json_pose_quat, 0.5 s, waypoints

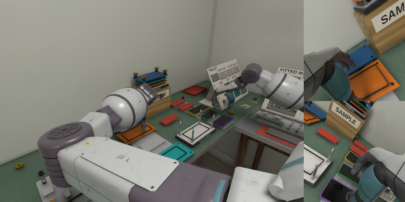R 604 -521 961, -1 -1 -100, 100 2 -2, 50, tips 21 23 153, 34 93 154, 9 93 154. L 850 -84 918, 1 -1 -100, -100 -1 -1, 98, tips 21 1 154, 34 -117 155, 9 -117 154. Base. Camera 151 390 1466, 69 -58 -44, -65 -76 -3
{"right": {"position": [0.604, -0.521, 0.961], "rotation": [0.001, -0.699, -0.715, 0.010], "gripper": 0.050, "thumb": [0.021, 0.023, 0.153], "index": [0.034, 0.093, 0.154], "middle": [0.009, 0.093, 0.154]}, "left": {"position": [0.850, -0.084, 0.918], "rotation": [0.001, -0.710, 0.704, -0.004], "gripper": 0.098, "thumb": [0.021, 0.001, 0.154], "index": [0.034, -0.117, 0.155], "middle": [0.009, -0.117, 0.154]}, "base": [0.000, 0.000, 0.000]}

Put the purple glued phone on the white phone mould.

{"right": {"position": [0.588, -0.533, 0.878], "rotation": [0.004, -0.702, -0.713, 0.004], "gripper": 0.077, "thumb": [0.021, 0.009, 0.153], "index": [0.034, 0.107, 0.155], "middle": [0.009, 0.107, 0.155]}, "left": {"position": [0.851, -0.084, 0.918], "thumb": [0.021, 0.001, 0.153]}}
